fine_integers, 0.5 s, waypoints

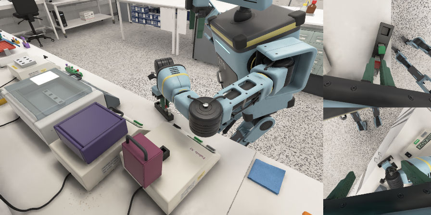R 295 48 392, 0 0 -100, 0 100 0, 110. L 428 100 60, -1 0 -100, -89 -46 1, 14. Camera 513 783 612, -8 -77 -63, -99 12 -2
29512,4843,39151,1,-31415,-7,11000,42779,9978,5966,26792,-16365,-183,1371

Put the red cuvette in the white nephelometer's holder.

29519,4842,39151,0,-31415,-8,11000,42788,9987,9180,26794,-16365,-170,971
